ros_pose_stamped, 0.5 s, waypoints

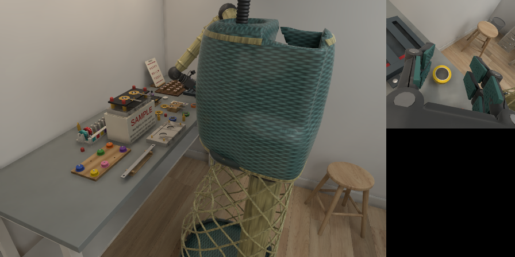R 437 -601 942, -66 -50 -56, -60 80 0, 62. Base. Camera -202 945 1575, 36 -79 -49, -91 -42 2
pose: {position: {x: 0.4369, y: -0.6007, z: 0.9419}, orientation: {x: 0.280, y: -0.839, z: 0.148, w: 0.443}}
gripper: {position: 0.0623}
base: {forward: 0.0000, left: 0.0000, turn_left: 0.000}

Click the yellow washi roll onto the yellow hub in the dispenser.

pose: {position: {x: 0.4268, y: -0.6121, z: 0.9339}, orientation: {x: 0.268, y: -0.834, z: 0.150, w: 0.458}}
base: {forward: 0.0000, left: 0.0000, turn_left: 0.001}
